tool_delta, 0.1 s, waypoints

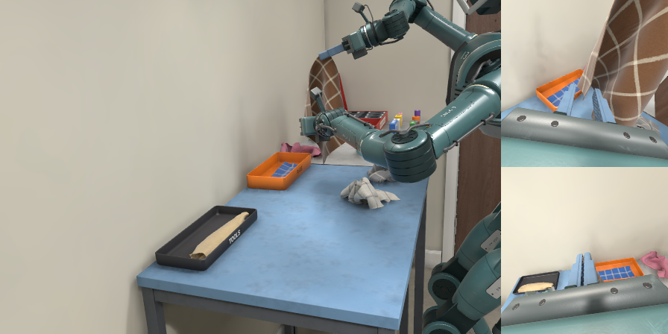R 204 90 1411, -88 35 33, 35 -1 94, 2. L 157 287 1370, -18 24 95, 98 1 18, 32. Base. Camera 499, -2 28 96, 100 7 0

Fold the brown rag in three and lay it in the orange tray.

R500501501500500500498 L500500500500500500468 B500500500
